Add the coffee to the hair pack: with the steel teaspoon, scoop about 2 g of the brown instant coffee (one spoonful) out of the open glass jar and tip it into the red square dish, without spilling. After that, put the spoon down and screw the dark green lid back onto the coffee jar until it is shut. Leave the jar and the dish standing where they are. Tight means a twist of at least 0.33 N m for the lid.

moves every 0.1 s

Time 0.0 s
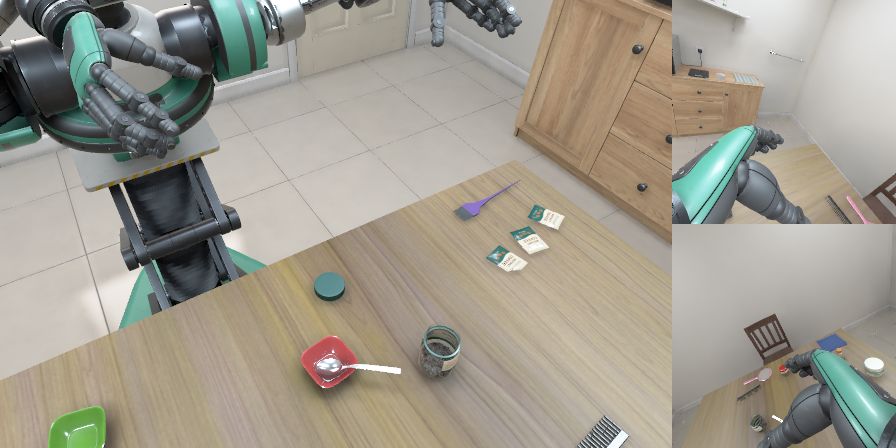C546 R456571369586551498497501400096t515488623i521606624m504606625r487607622l472604602e358589350 L546572412531558424407503464096t515512623i521394624m504394625r487393622l472396602e517589512

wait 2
Li501500500r500511501l500502501
Li502500500m501500500r500542494l502524507
Li502500500m502500500r502563467l506554496
Lr503551448l507561468
Lr502523457l505538455
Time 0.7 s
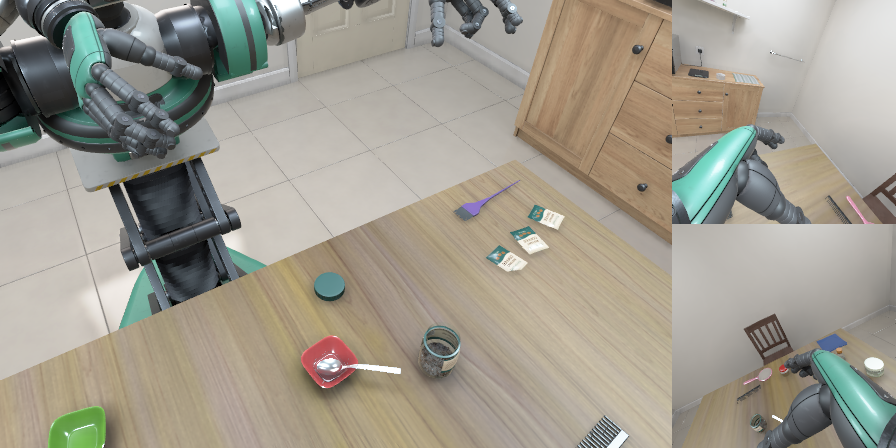C546 R456571369586551498497502400096t515488623i521606624m504606625r487607622l472604602e358589350 L545572412531558424407503464096t515512623i523395624m506394625r489457590l477451597e517589512

Ll501511465
Ll500500486
Lr500500498l500498495
L501501500r500500498l500499497
L504505498498499503500r500500498
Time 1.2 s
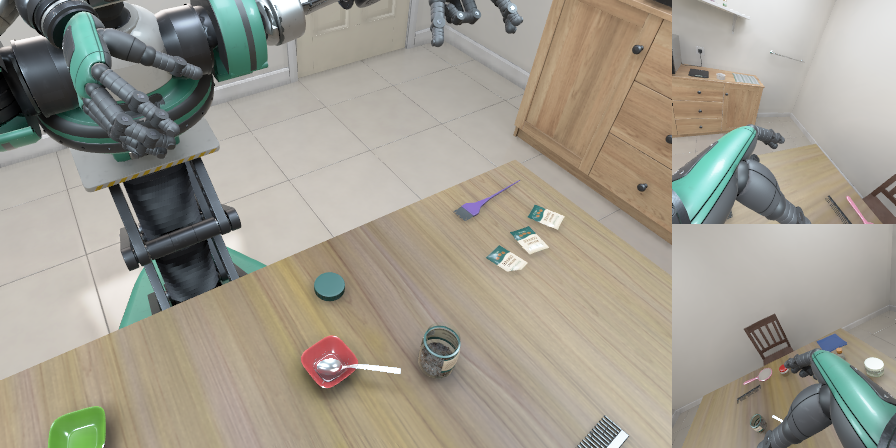C546 R456571369586551498497502400096t515488623i521606624m504606625r487607622l472604602e358589350 L546572412531558424407503464096t515512623i523394624m506394625r490461570l478461562e517589512

L508513495495498508500r500500498l501500499
L513524490492497513500l501500499
L517534484490497518500e510529486
L518545477489496522500r500499499e511535479
L514553470488495526500e510538474
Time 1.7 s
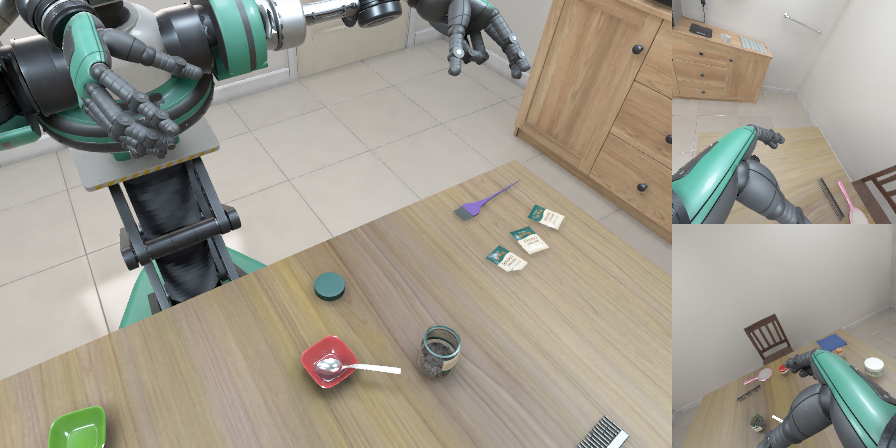C546 R456571369586551498497502400096t515488623i521606624m504606625r487607622l472604602e358589350 L551582407523554419410479461096t515512623i523394624m506394625r490461567l479461560e521601506

L507562461489494528500r500499499e509543466
L498566454490494529500e506543461
L486569447492495529500e502544456
L475567444494495527500e498541454
L464562443497496525500e494535453
